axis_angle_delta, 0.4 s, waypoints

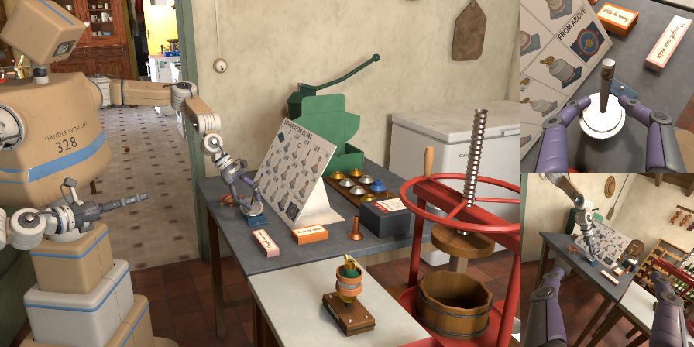R 357 -234 1062, 55 83 -9, 78 -47 41, 126, tips 0 -74 146, 0 74 147. L 579 170 885, 58 -12 -81, -38 -91 -14, 40, tips 0 25 146, 0 -32 148. Base. Camera 846 -1131 1492, -17 92 -36, 99 17 -3

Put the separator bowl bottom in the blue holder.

right position: 0.0 0.0 0.0; index: 0.0 0.0 0.0
left position: -0.5 0.2 0.6; rotation: 0.81 0.01 0.59 16.3; gripper: 3.2; thumb: 0.0 0.0 0.0; index: 0.0 0.9 -0.1
base: 0.0 0.0 0.0
